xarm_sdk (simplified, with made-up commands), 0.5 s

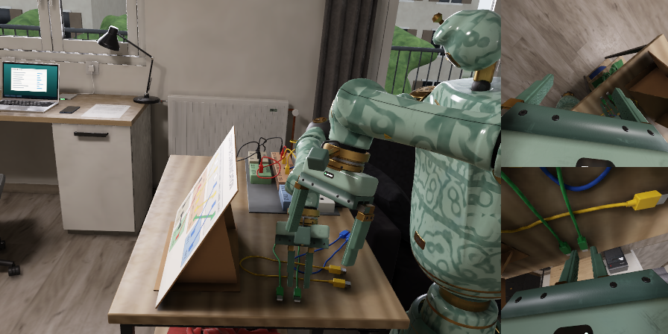R 491 175 36, 7 50 -86, -99 16 1, 23. L 503 344 237, 20 15 -97, 57 -82 -1, 110. Base. Camera 662 932 582, -7 -93 -36, -100 5 6
right.set_servo_cartesian([490.6, 174.9, 36.3, 179.2, 30.4, -99.5])
right.set_gripper_position(176)
left.set_servo_cartesian([503.4, 343.9, 236.6, -179.4, -14.6, 34.9])
left.set_gripper_position(850)
base.move(0.0, 0.0, 0.0)

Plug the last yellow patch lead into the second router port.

right.set_servo_cartesian([490.8, 175.5, 18.8, 179.1, 30.4, -100.0])
left.set_servo_cartesian([503.3, 343.9, 236.7, -179.4, -14.7, 34.9])
base.move(0.0, -0.1, 0.0)
